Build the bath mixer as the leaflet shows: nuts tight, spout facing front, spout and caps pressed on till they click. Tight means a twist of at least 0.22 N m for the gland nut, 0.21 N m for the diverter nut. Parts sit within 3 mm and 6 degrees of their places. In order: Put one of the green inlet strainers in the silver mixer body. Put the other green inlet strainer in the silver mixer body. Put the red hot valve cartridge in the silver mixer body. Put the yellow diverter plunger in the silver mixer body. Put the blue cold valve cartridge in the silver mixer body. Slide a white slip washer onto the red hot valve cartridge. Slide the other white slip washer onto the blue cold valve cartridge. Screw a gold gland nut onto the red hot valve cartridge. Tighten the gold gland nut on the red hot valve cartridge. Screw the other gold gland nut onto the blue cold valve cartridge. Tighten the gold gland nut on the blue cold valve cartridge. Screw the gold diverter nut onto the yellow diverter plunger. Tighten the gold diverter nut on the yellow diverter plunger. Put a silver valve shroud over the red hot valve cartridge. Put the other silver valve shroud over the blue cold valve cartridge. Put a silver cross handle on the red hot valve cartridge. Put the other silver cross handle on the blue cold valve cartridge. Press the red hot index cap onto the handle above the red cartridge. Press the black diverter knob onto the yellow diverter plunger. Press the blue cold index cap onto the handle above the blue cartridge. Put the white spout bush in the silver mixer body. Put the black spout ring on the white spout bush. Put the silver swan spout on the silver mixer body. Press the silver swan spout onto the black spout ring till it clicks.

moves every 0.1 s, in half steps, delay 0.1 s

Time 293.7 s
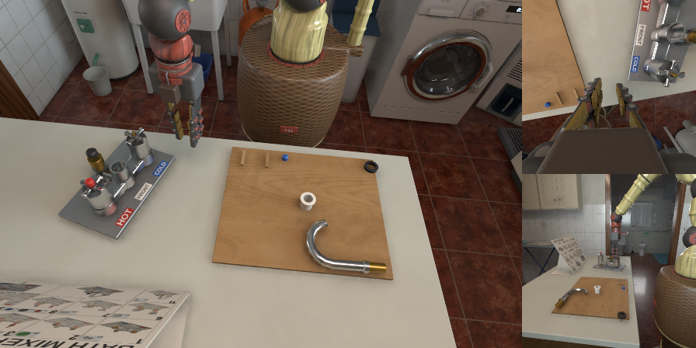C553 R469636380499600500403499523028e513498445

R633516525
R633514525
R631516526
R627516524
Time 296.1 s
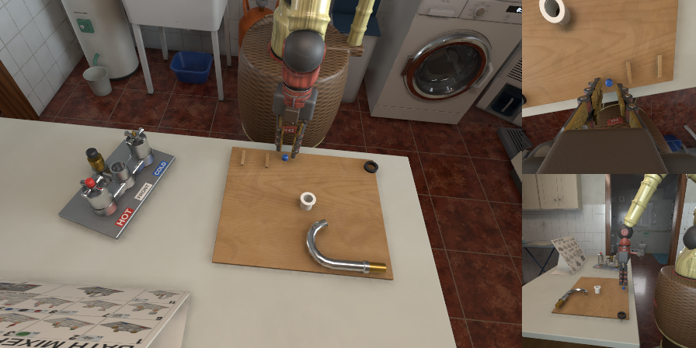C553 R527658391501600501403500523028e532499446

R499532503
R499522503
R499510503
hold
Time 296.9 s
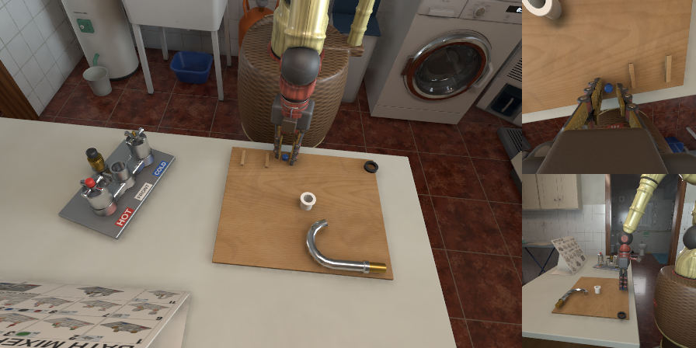C553 R527665391501600500403501523028e531503439

hold
hold
hold
hold
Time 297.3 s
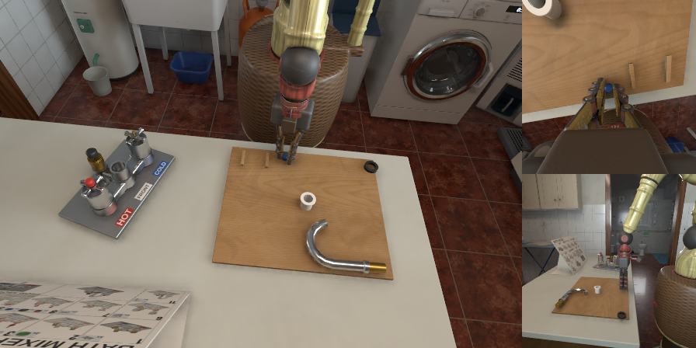C553 R527665391501600500403501523015e531503439

hold
hold
hold
R498484501
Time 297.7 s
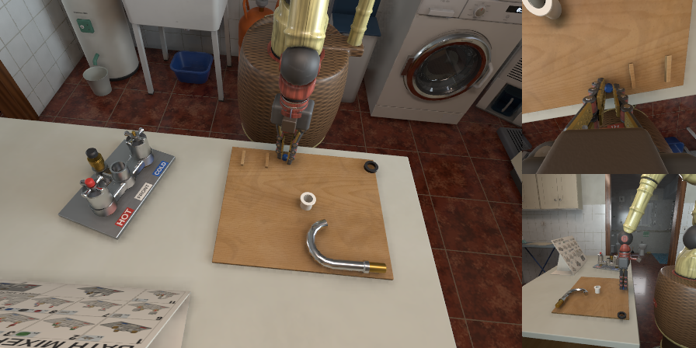C553 R527665391501600500403501523015e531503439

R493470499
R474454498
R452448499
R422450495
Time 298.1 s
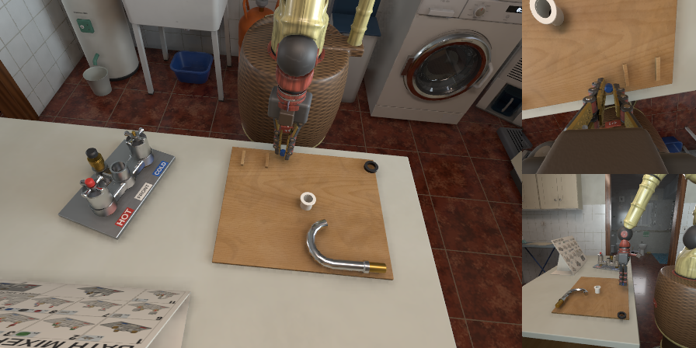C553 R523658391501600500403501523014e530501444

R398458492501500502500
R384462488
R380462489
R381458490
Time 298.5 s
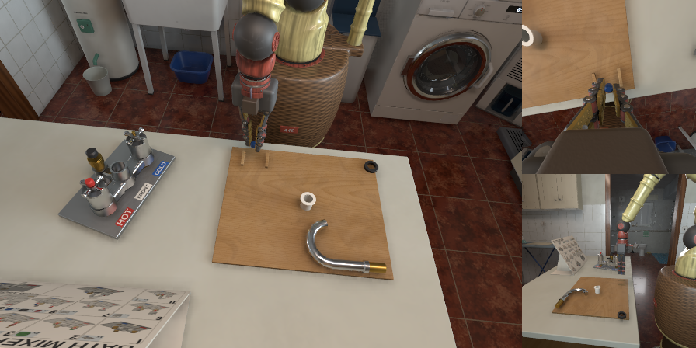C553 R502649388502600500403502523014e524498448

R382458492
R381458490
R381460490
R382460489
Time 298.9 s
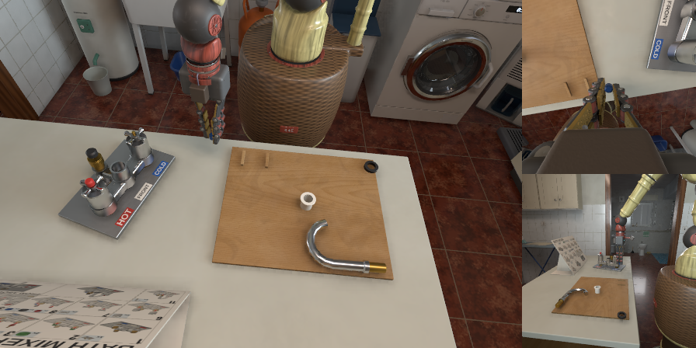C553 R476640386502600500403502523014e516497448

R382462489
R385462490
R392462491
R408466494
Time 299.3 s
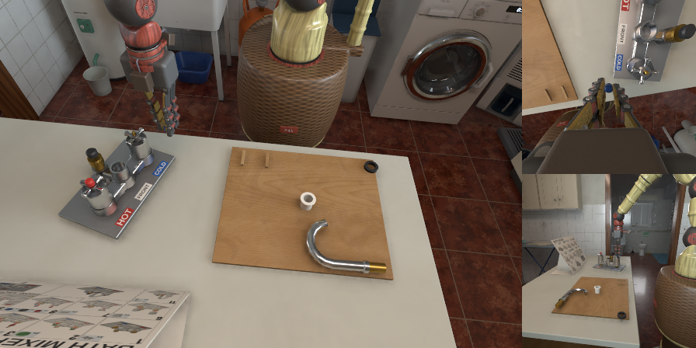C553 R451632383502600500403502523014e506499445

R424472494
R445482496
R462492498
R479504500
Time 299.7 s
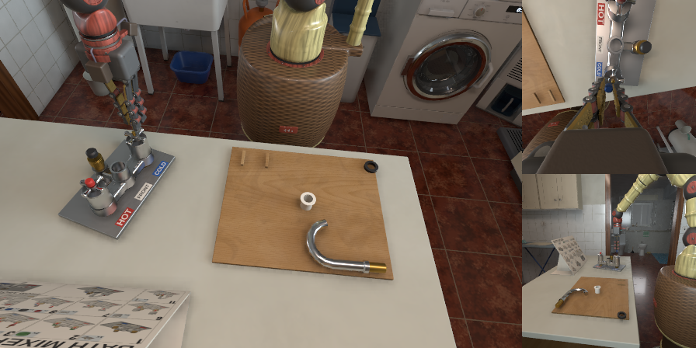C553 R435628382501600501403501523014e498502443

R494510501
R501506502
hold
hold
